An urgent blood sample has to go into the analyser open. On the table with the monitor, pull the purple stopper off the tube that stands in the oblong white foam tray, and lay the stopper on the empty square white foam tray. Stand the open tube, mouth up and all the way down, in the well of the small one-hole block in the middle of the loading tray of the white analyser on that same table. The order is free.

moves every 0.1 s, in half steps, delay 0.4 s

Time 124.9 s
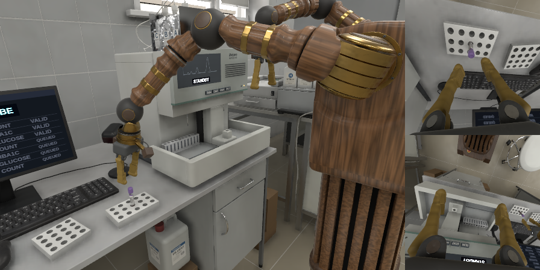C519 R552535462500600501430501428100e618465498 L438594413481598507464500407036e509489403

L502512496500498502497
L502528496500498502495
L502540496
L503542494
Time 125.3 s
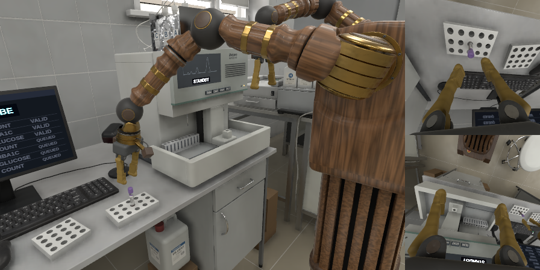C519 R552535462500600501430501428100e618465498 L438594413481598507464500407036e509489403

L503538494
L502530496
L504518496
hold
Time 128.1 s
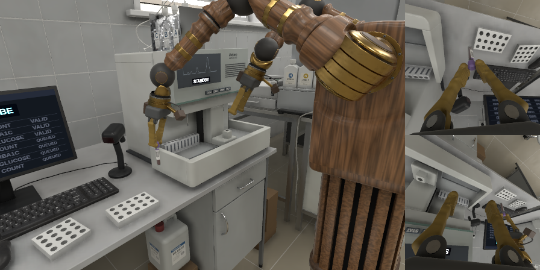C519 R523556453454588516457493410058e601470485 L463570432479598506470500405013e536468417

R500500496 Le449508471
Le449512473
R502500498500500500493 L504498498e450514475
R485512492503496508500 L523498512502498500500e471514491
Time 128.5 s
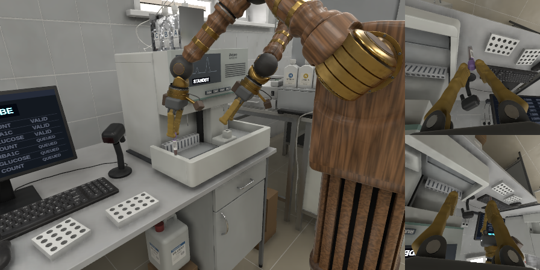C519 R517560451444581516464493407058e596473482 L472568438480598505472499404013e540462415

R461530484510488519488 L549496531e500516518
R442544476513482529500 L562496543500496500500e522518536
R435550471517478534495 L558494540
R431548471515478534500 L542496524
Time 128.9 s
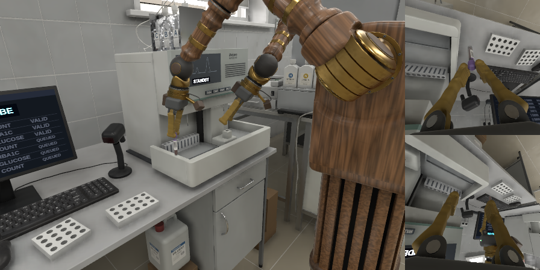C519 R516560451443580516465493407051e596473482 L473568439480598506472500404013e535459408

R428546473515480530496e461610504
R432538481512484523500e467606505
R435528489510488519500e477598508
R436518497e483586504 L502498498
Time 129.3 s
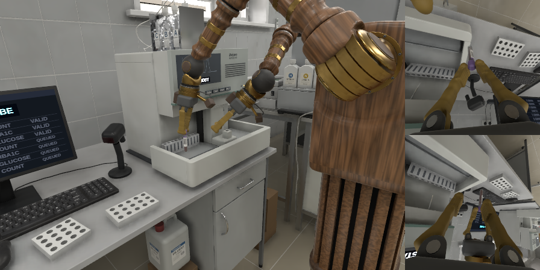C519 R505568447428568515477496403038e589484479 L482568445479598505474499404013e541458411

R438510502503496508500e488578503
R443506504e490570499
R451504507500498502497e490566497
R467504505e492556497
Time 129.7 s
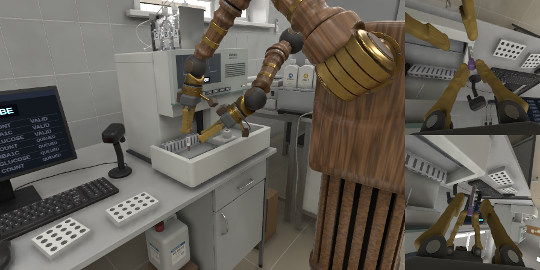C519 R493574444420558512485500401034e584498479 L483568446480598505474500403013e541458411

R484500502500500500500e496536498
Re496526498
R502498498
hold
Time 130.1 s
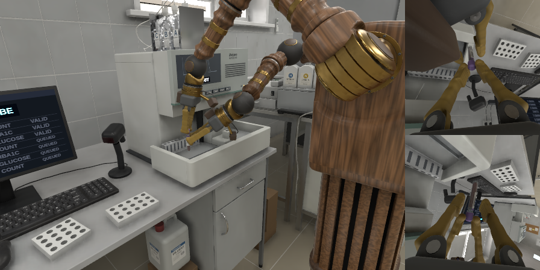C519 R484575445419557512486500401031e583507478 L483568446480598505474500403013e541458411

hold
hold
hold
hold
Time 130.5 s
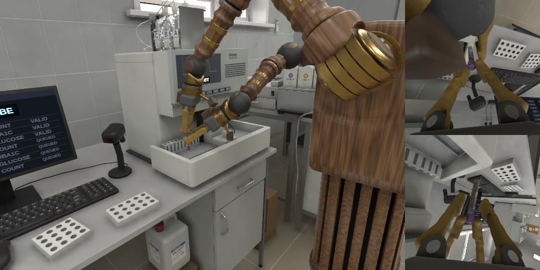C519 R483575446419557512486500401031e583508478 L483568446480598505474500403013e541458411

R506500497
R508498497
hold
hold
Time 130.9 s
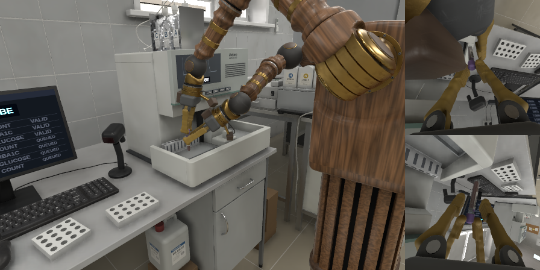C519 R483575446419557512486500401031e583508479 L483568446480598505474500403013e541458411

R504500498
hold
hold
R502500498500500500491
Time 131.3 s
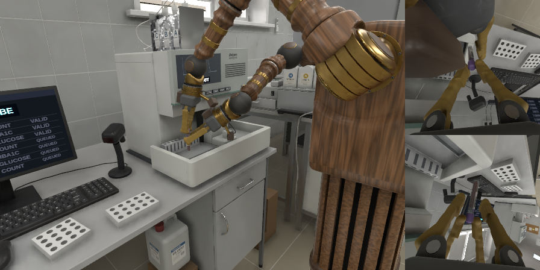C519 R483575445419557512486500401031e583508479 L483568446480598505474500403013e541458411

R502502498500500500469
hold
hold
hold
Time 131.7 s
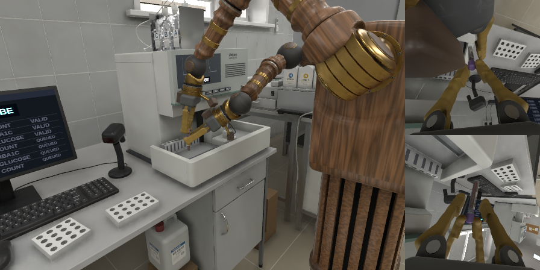C519 R483575445419557512486500401026e583508479 L483568446480598505474500403013e541458411

R504500498
L502492498
L502486498
L502480498
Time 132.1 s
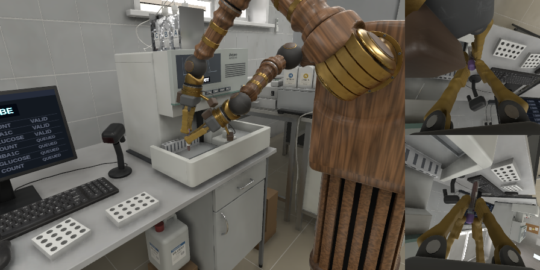C519 R483575445419557512486500401010e583509479 L483568446480598505474500404013e541458411

L504476498
L504472498
L502470498
L504474496
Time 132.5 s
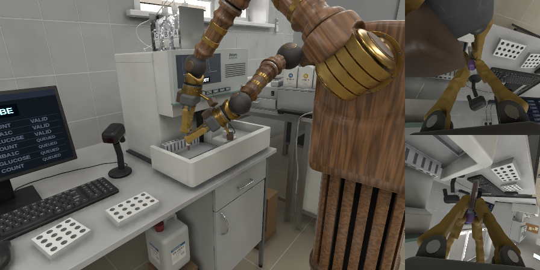C519 R483575445418557512486500401010e583508479 L483567446480598505474500404013e542458411

L502480496
L502480496
L502478498
L504472498
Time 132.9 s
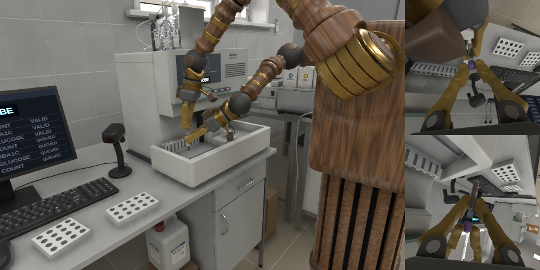C519 R483575445419557512486500401010e583509479 L483563446480598505474500403013e543455410

L504470498
L504476496
L502486496
hold
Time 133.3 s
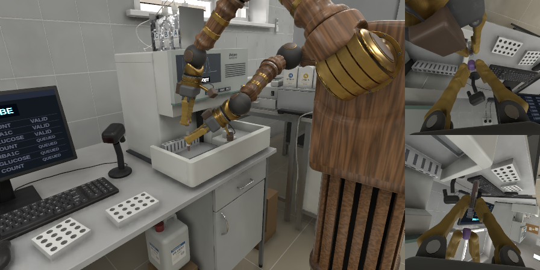C519 R483575445419557512486500401010e583509479 L483559446480598505474500403013e545454409

hold
hold
hold
hold
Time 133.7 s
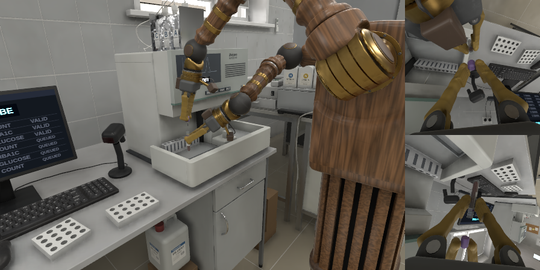C519 R483575445419557512486500401010e583509479 L483556446480598505474500403013e546453408

R511500509500502500500 L488508485502498504500
R518500522500504500500 L469520471501498506500
R526498537500508500500 L445534452501496508500
R531500547500510500500 L428544438503496510500
R538498558500512500500 L417550429503496512500
R545500567500512500500 L411554425503496512500
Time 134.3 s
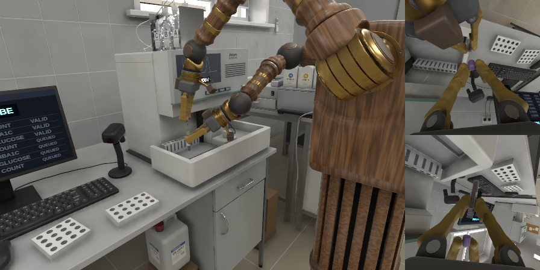C519 R484575447419557512485500401010e583508480 L481558444478597505474500403013e544453408

R551498574500514500500e531504553 L409554422503496514500
R552500578500514500500e534508556 L408556420503494514500
R552500580500516500500e537506554 L410556420503494514500
R552498580502514500500e537502550 L408554420503494514500
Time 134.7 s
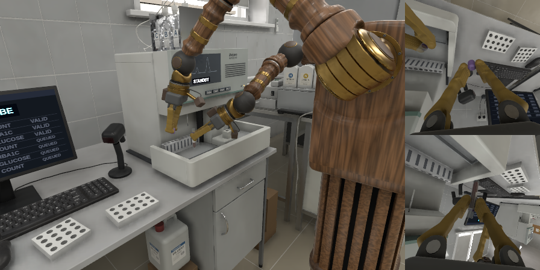C519 R490575456419557517479499402010e587506487 L467566434473596506477500403013e533457404

R552498580500516500500e535502546 L409554422503496514500
R552500580500516500500e539504546 L408554420503496514500
R552500580500516500500e540506544 L407554422503496514500
R552500578500514500500e544506545 L410556420503494512500
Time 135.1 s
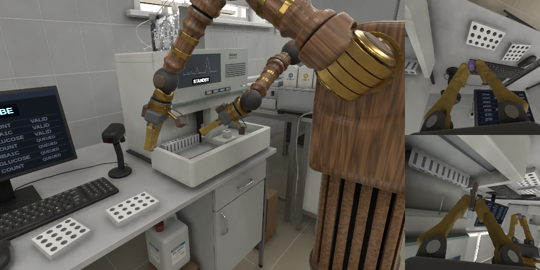C519 R498575470421556524471499404010e594505497 L451576421466594507480500402013e520465398

R552498580500514500500e542504541 L410554420503494512500
R552498578500514500500e542508539 L411554423503494514500
R552500578500516500500 L415554425503496514500
R550500578500516500500 L421556432503496512500
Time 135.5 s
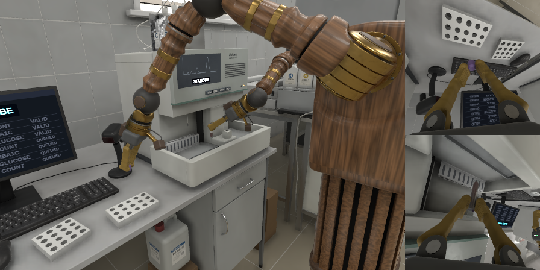C519 R506575484423556531462499407010e602504505 L435586408459591507482500402013e507476389

R549498575500514500500 L428554436503496510500
R545498567500514500500 L437554443501498508500
R540498558500512500500 L447556450501498508500
R533500548500510500500 L456558455501498508500
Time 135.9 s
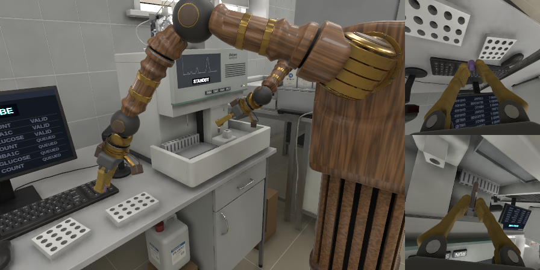C519 R515575498426556537455498411010e610503512 L420596396452588507485500401013e498490380

R525500535e517512512 L466550462
R519500526502506500500e507516507 L475538471502498504500
L488520483
hold
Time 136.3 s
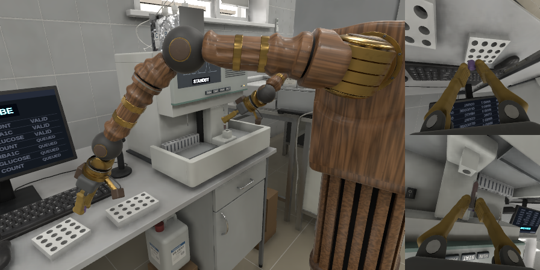C519 R521575509429556542448498414010e617501516 L409606387449586507486499401013e494505373

hold
hold
hold
L506494497
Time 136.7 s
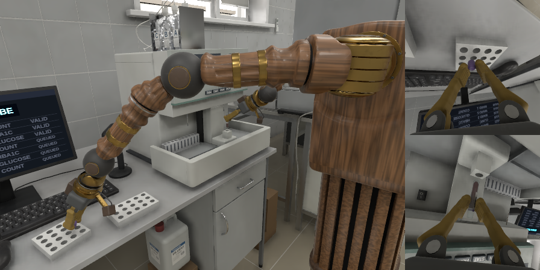C519 R523575512430556544446499416010e619502518 L405612384447585507487500401013e493514370

hold
hold
hold
hold
L506494497
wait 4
R502502496498500498500 L507498495
R500508496494500497500 L506502497
R500510496 L506506497
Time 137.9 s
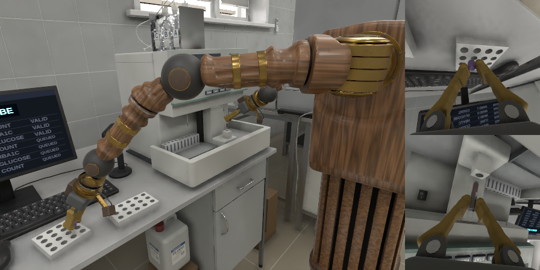C519 R523575512430556544446499416010e619502518 L405612384447585507487500401013e493514371

R500512496 L506508497
R502512496 L506508497
R502514496 L507508495
R502514496 L506508497
R504514498 L509508495
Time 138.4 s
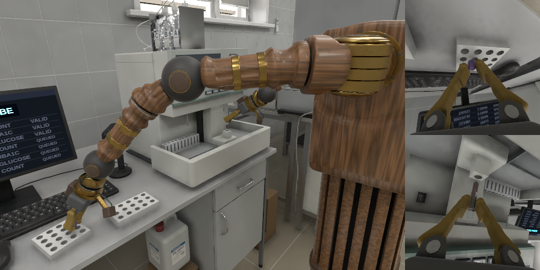C519 R523577512430558543446497416010e619503518 L405614385447585507487500401013e494516371

R504512498 L509506495
R504512498 L507500495500500500510
R504512496 L507496493500500500508
R502512496 L509494493500500500512
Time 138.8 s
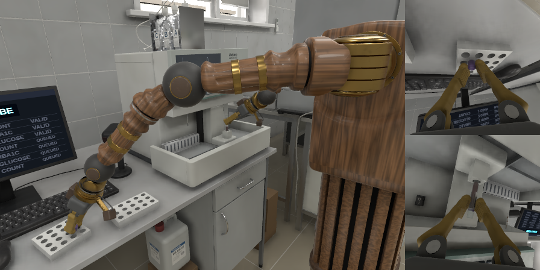C519 R523579512430558542446497416010e618504517 L405616385447585507487500401013e494519371

R502512498
R502512498
R504514498
R504514496
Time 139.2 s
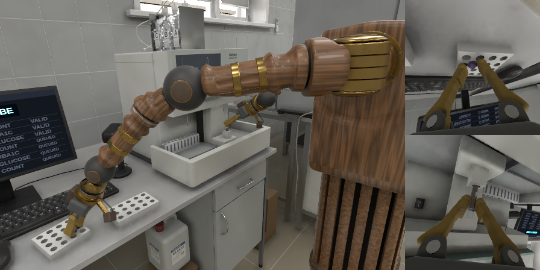C519 R523581512430558542446497416010e618506517 L405617385448585507487500401024e494520371

R504514496
R502512496
R502508498
hold
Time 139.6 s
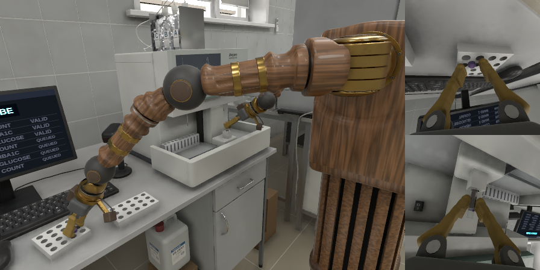C519 R523584512430558543446497416010e617508517 L405617385448585507487500401028e494520371

hold
R504500498500500498518 L507494495500500502503
hold
hold
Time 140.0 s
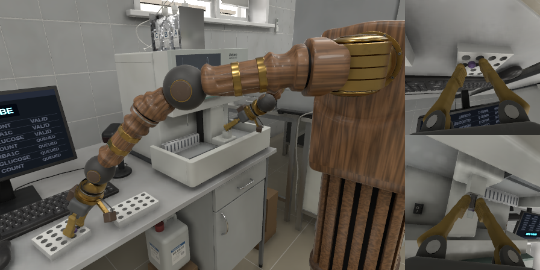C519 R523585512430557543446497416010e617509517 L405617385448585507487500401028e494520371

hold
R507496495500500500507 L509488495500498500505
R524490484e504510502 L509470495
R543480472500500500512 L513448495500500500511
R567468459 L519422494
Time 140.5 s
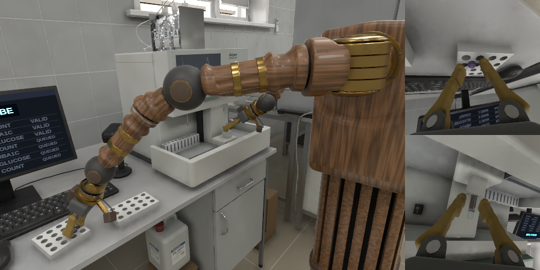C519 R523586512431558542446497416028e617509517 L405617385447585507487500401031e494520371

R580460450500500500511 L527410491500500502510
R584456448 L531408491
R577458452500500500504e529482511 L531418491500500500504
R562466462 L527434491
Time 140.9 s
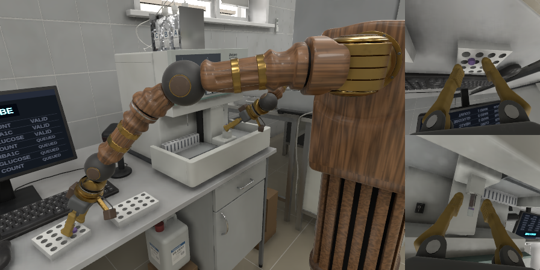C519 R527584509430558542446497416047e620507519 L405612385447585507487500401047e493512371

R545474472 L521454492
R526486483 L513472493
hold
hold
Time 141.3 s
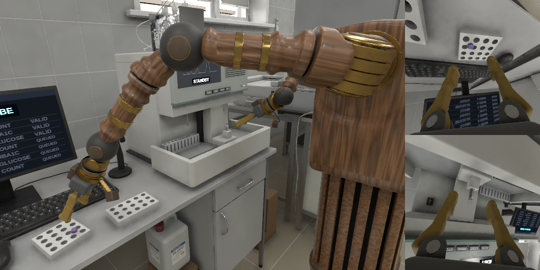C519 R540577501430558542447497416060e626503521 L410598385447584508487501401060e495495370

hold
hold
hold
hold
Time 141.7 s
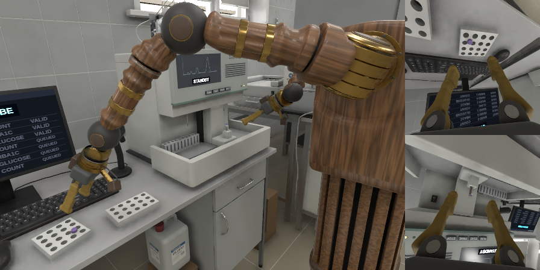C519 R544574499430558542446497416060e627502521 L412594384447585507487500401060e496492369

R500498498
L504496496
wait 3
R502500496
hold
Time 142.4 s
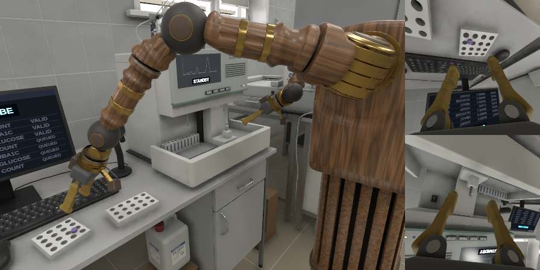C519 R544574499430558542446497416060e627501521 L412594384447585507487500401060e496492369

hold
hold
hold
hold
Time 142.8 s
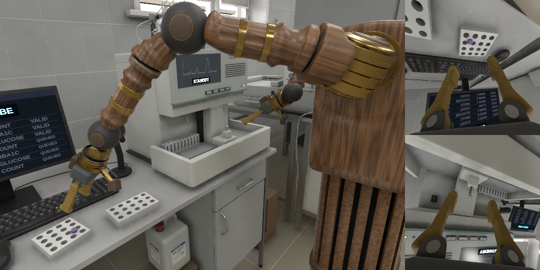C519 R544574499430558542446497416060e627501521 L412594384447585507487500401060e496492370

hold
hold
hold
hold
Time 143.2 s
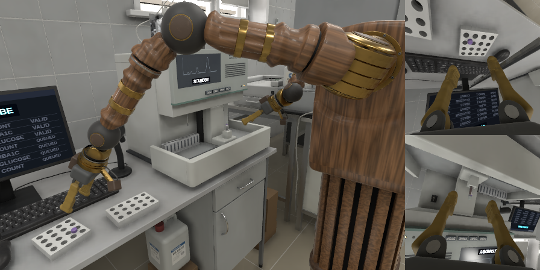C519 R544574499430558542446497416060e627501521 L412594384447585507487500401060e496492370

done
